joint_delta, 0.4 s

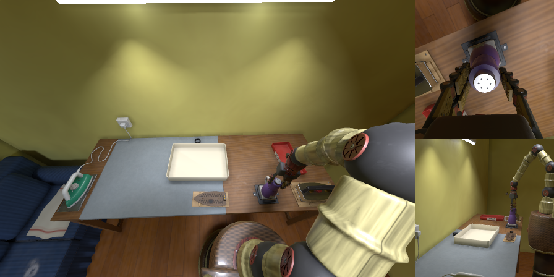R joints 27 -2 36 114 0 32 166, 393 -185 192, 0 0 -100, 23 97 0, 54. Torso joints 281. Base. Camera 53 194 969, 64 3 -77, 5 -100 0

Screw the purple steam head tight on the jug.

R501500500501500500510516 B500500500
